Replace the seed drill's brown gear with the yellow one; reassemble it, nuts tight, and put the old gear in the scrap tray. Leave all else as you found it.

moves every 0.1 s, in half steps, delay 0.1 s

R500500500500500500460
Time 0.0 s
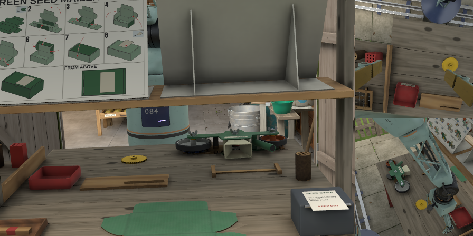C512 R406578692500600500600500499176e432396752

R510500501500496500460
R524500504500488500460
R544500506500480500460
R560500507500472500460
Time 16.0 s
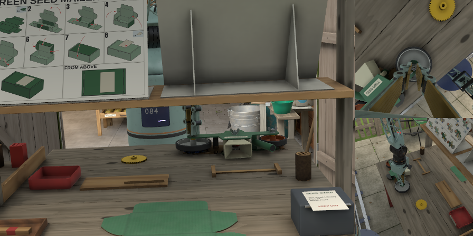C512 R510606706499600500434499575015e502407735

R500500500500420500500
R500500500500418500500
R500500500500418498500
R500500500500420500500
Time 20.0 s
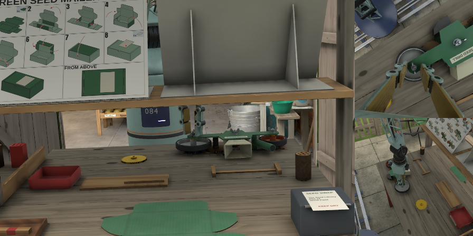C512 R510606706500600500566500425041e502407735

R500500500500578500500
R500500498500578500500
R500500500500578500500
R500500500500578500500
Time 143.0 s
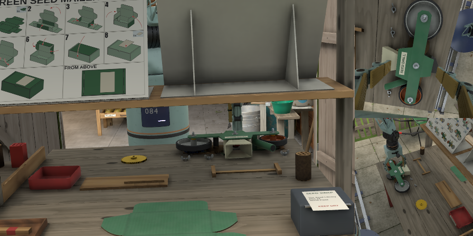C512 R547603704501600499500501600136e525408743

hold
R500502500
hold
hold
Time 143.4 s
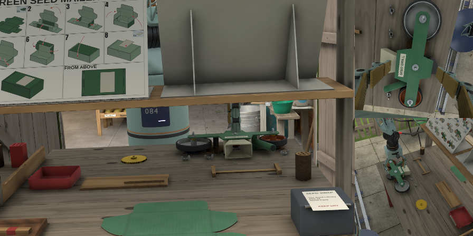C512 R547604705500600500501500600136e525409742

R500514500
R500526500
R500530500
R500524500
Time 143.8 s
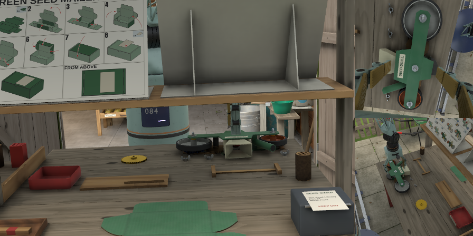C512 R547608705500600500501500600136e527412740

R500514500
R500506500
hold
hold
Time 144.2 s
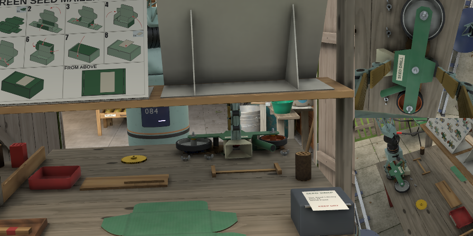C512 R547610705500600500501500600136e528414738

R500500500500500500460
R500500500500500500460
R500500500500500500460
hold
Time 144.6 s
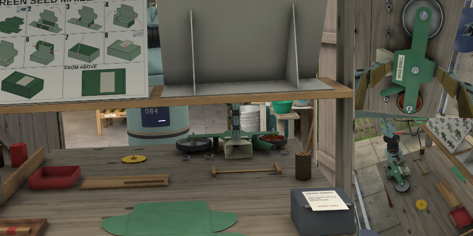C512 R547610705500600500501500600132e528414738

R500500500500500500460
R500500500500500500490
R500498500500500500490
R500492500500500500490
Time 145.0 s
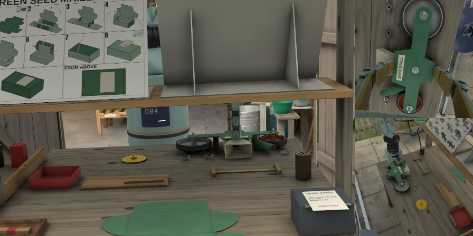C512 R547610705500600500501500600121e528414738

R500482500
R500472500
R500470498
R501472494
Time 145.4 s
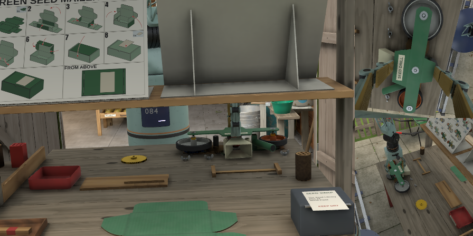C512 R547606705500600500501500600121e527411741

R499478486
R500484472
R502488458
R501492446
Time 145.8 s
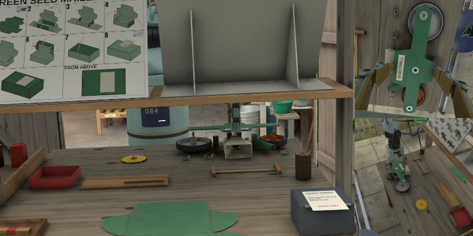C512 R547602700500600500501500600121e524409742

R502494434
R501496420
R502498410
R503498402
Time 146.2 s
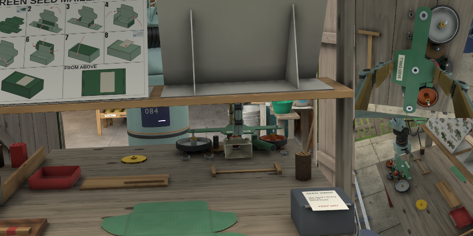C512 R547601682500600502501498600121e521414735

R503500398
R501498400
R502500404
R501504416
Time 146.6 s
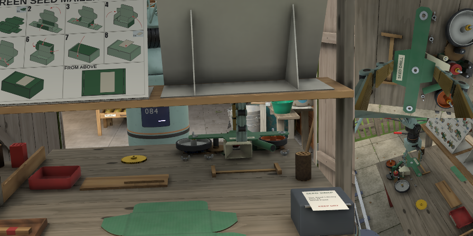C512 R547601662500600502501498600121e520421727

R501510426
R501518440
R502526452
R501534464
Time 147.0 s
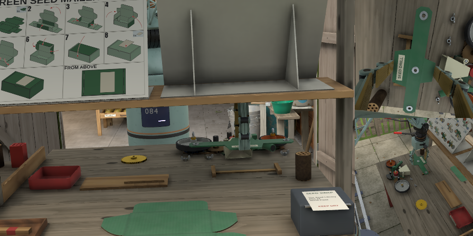C512 R548604647500600502501498600121e519430720

R500540472
R499546484
R501546490
R500540498
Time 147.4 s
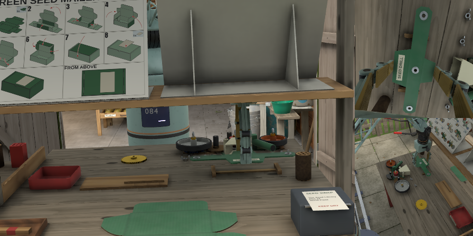C512 R548614642500600501501499600121e520438714

R500530500
R500520502
R502512502
R502504500
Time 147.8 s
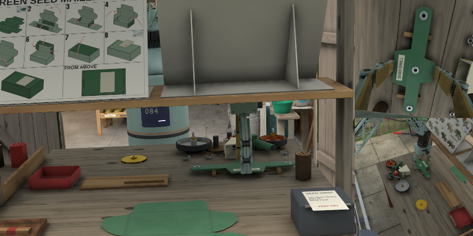C512 R548620641500600500501500600121e521443711

R500500500
hold
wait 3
R500502500500500500515
hold
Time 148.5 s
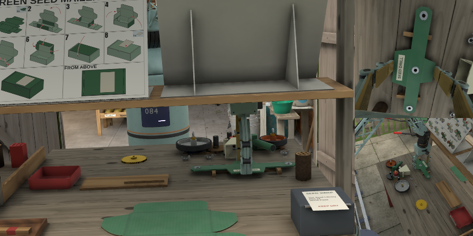C512 R548620642500600500501500600121e521444711

hold
hold
hold
hold
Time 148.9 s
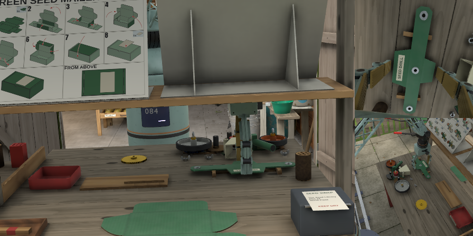C512 R548621642500600500501500600136e521444710

R500494500
R500482500
R500480500
R500490500
hold
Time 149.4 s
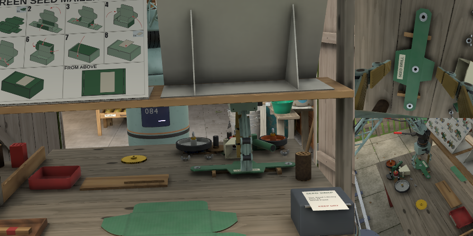C512 R548618642500600500501500600136e521442712

hold
hold
R500478502500502500460
R497452506500502502460
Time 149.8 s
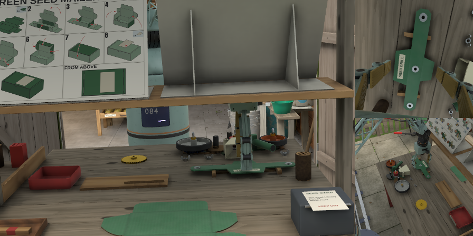C512 R548618641500600500501500600136e521442712

R490432517500502502460
R483430531502506500460
R470442550502510500460
R460458565502514500460
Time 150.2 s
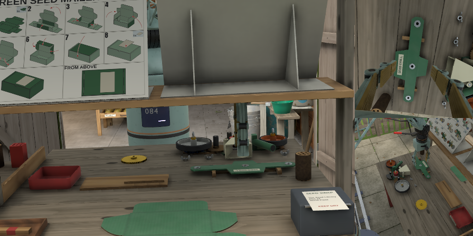C512 R546605645500600499504501600101e518431718

R455480578502516500460
R450494586502518500462
R448498590504518500500
R446500592504518502500
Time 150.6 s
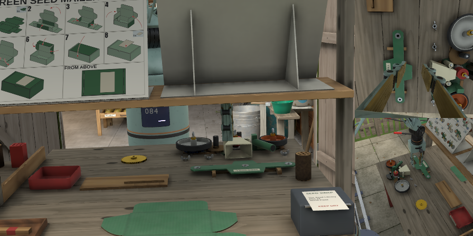C512 R536599662501600498516502599043e512418727

R446502592504518502500
R448500592506518503500
R448500590506520501500
R448502592504520500500
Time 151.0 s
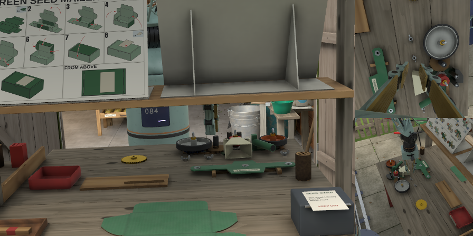C512 R524599682501600498529502596034e507409734

R448502588504518502500
R453506580506516503500
R465510559506512503500
R479512536504508502500
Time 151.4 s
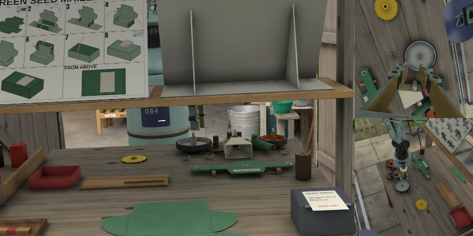C512 R513599701501600498543501590034e501403739

R490510517504504502500
R495506508
hold
hold
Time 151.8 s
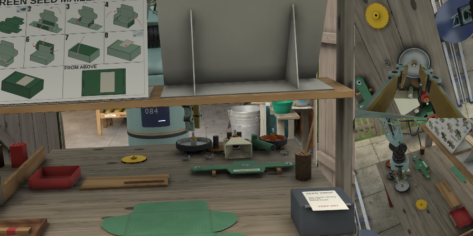C512 R510601706500600499546501589034e501403739

hold
R500518500
R500534500
R500544500
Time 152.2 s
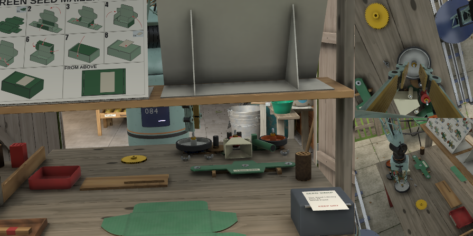C512 R510603706500600500546500589034e501405737

R500542502
R500538500
R500532500
R500518500
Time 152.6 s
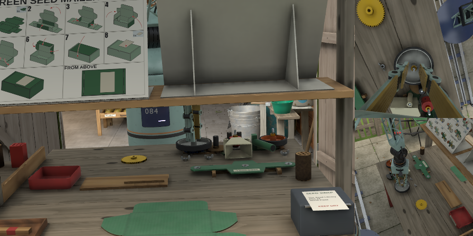C512 R510612706500600500546500589034e503412730

hold
hold
hold
R500500500500500500466
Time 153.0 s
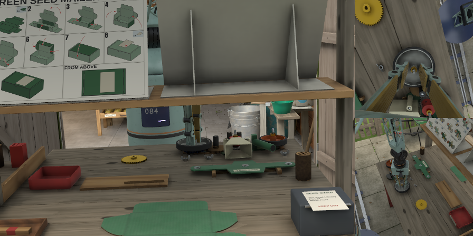C512 R510614706500600500546500589034e504414728

hold
hold
hold
hold
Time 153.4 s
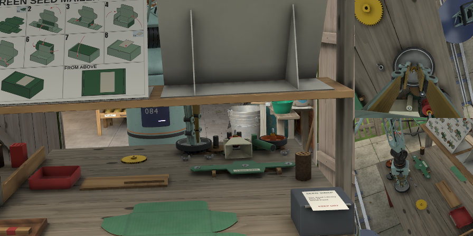C512 R510614706500600500546500589021e504414728

hold
R500492500
R500480500
R500464500
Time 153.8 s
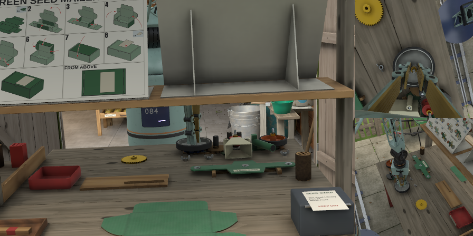C512 R510614706500600500546500589021e504414729

R500450500
R500446500
R500452500
R498464496500502500500
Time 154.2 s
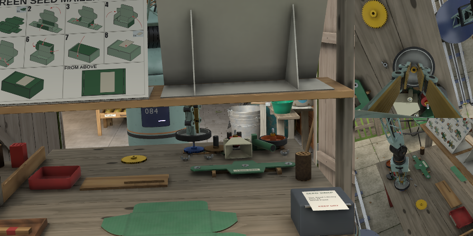C512 R510604706500600500546500589021e501406736

R493474489500504500500
R484482476500508500500
R475486462502512500500
R465488445500516500500
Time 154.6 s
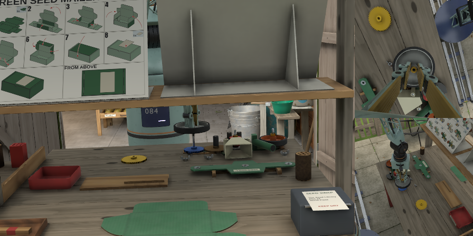C512 R508598704500600500549500587021e498401740

R454494430500522500500
R447498421498524500500
R443500415498526502500
R445502415496526502500
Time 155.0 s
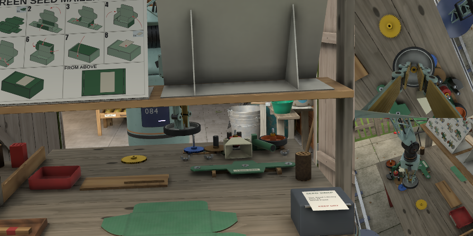C512 R499596689501600502562498578021e490404736

R447504415496526504500
R452512426496522504500
R461522440496518502500
R470534455496514502500
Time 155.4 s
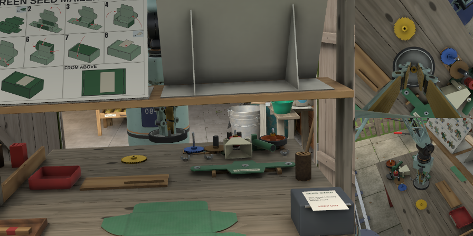C512 R487597671501600502576498565021e481410728

R479544466496510502500
R488556479496508502500
R493562489
R498558496
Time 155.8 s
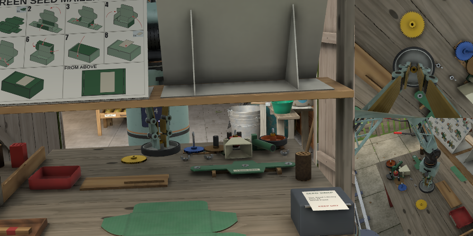C512 R482609663501600501582499558021e478422717

R500548500498500502500
R500532502
R500520502
R502512502
